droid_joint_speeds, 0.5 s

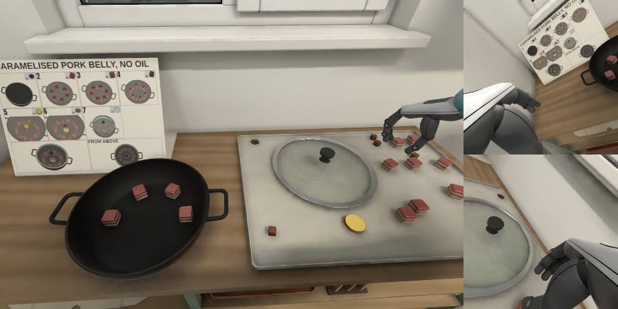R joints 94 113 -78 101 103 -53 -13, 410 -594 110, 1 1 -100, 100 0 1, 39, tips 15 20 124, 21 74 125, 4 74 126. L joints 82 70 -12 134 89 -115 51, 410 330 264, 0 0 -100, -100 0 0, 96, tips 15 12 123, 21 -106 124, 4 -106 125. Torso joints 150. Base. Head -26 42. Camera 217 -36 438, 67 -32 -66, -43 -90 0

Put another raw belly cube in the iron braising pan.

[-0.02, -0.02, -0.12, -0.21, 0.07, 0.09, -0.14, 0.60, 0.000, 0.000, 0.000, 0.000, 0.000, 0.000, 0.000, 0.000, 0.000, 0.00, 0.00, 0.00, 0.00, 0.00, 0.00, 0.00, 0.00, 0.000, 0.000, 0.000, 0.000, 0.000, 0.000, 0.000, 0.000, 0.000, 0.000, 0.000, 0.000, 0.000, 0.00, 0.00]
